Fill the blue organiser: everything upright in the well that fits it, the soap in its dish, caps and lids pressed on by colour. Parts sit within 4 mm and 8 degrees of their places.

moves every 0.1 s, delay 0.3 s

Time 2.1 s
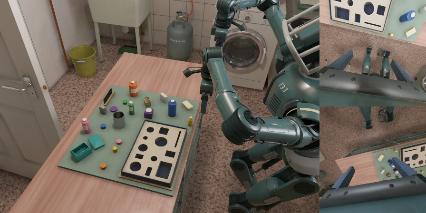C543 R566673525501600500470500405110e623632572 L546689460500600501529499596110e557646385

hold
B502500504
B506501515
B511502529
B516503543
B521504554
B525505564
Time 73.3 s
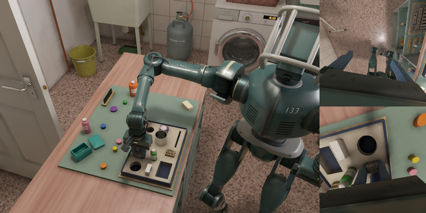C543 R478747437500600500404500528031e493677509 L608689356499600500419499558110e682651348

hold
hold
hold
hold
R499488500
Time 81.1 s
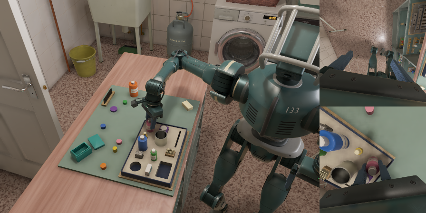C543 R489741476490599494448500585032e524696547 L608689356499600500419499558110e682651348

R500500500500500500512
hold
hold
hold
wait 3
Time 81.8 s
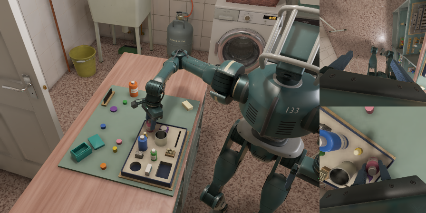C543 R489742476490599494448500585035e524696547 L608689356499600500419499558110e682651348

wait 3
R500488500e498503498
R500475501e497503498
R498464507500500499500e497496499
R496461515501500498522e499487502
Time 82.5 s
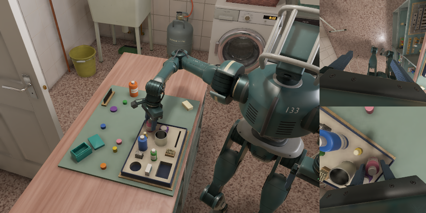C543 R489741476490599495448500586044e524697547 L608689356499600500419499558110e682651348

R490474531e512484510
R485491545501500498500e526484518
R482499553501500498500e531484519
R482500553502500498500e525481514
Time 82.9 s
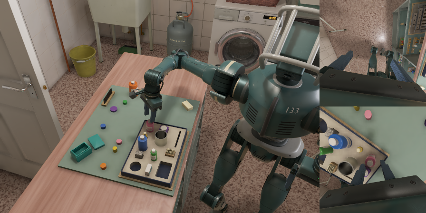C543 R486726482492600495448500585056e526693548 L608689356499600500419499558110e682651348

R482500553502500498500e523483512
R482499553502500498500e517489508
R482499553e511497504
R482500553502500499500e506500502
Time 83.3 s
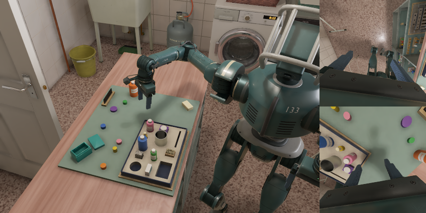C543 R479725505495600497448500585066e537686555 L608689356499600500419499558110e682651348

R482501553502500498500e502496501
R482501552502501498500e499496500
R483500548502500498500e494496498
R485502542e491497497
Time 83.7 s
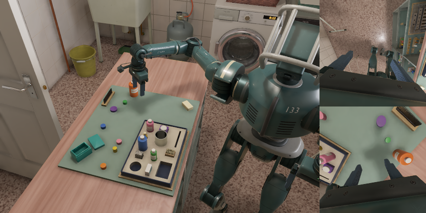C543 R472725525498600498448500585066e540684556 L608689356499600500419499558110e682651348

R490508528501500499500
R495512514
R498509504
R499503501
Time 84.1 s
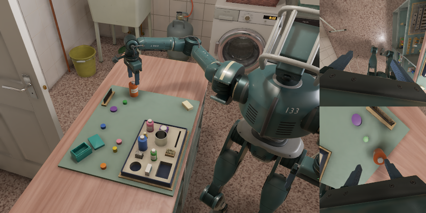C543 R465726545500600500448501586066e538683555 L608689356499600500419499558110e682651348

hold
hold
R500508500
R500516500
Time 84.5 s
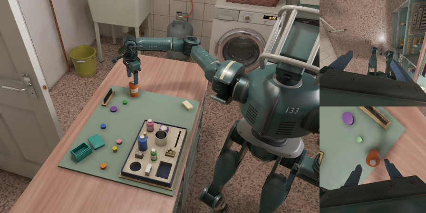C543 R464729547501600500448500586066e538683555 L608689356499600500419499558110e682651348

R500523500
R500525500
R500521500e501507500
R500515500500500500477e502506500
